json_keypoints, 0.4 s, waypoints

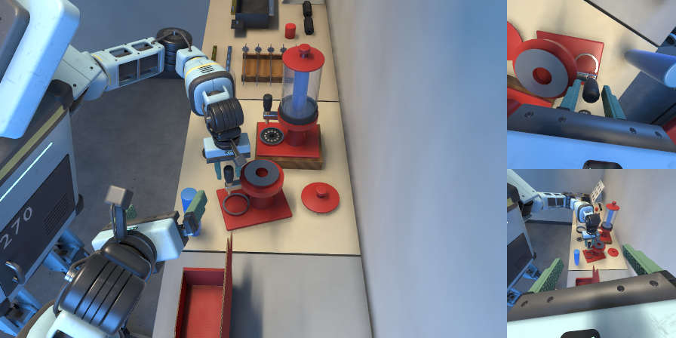R 445 -29 532, -16 89 -42, 89 31 33, 110. L 382 354 164, 0 0 -100, -86 -52 0, 40. Base. Camera 713 -379 1106, -22 62 -76, 94 34 1
{"right": {"points": [464.0, -136.0, 582.6, 387.0, -49.1, 510.9, 503.0, -8.5, 553.3]}, "left": {"points": [381.9, 354.3, 284.3, 356.6, 338.6, 164.3, 407.5, 369.4, 164.3]}, "base": [0.0, 0.0, 0.000]}

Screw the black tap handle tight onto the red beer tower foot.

{"right": {"points": [464.3, -136.1, 581.9, 387.3, -49.2, 510.2, 503.3, -8.7, 552.5]}, "left": {"points": [381.7, 354.6, 284.0, 377.9, 324.6, 164.1, 386.8, 383.5, 163.9]}}
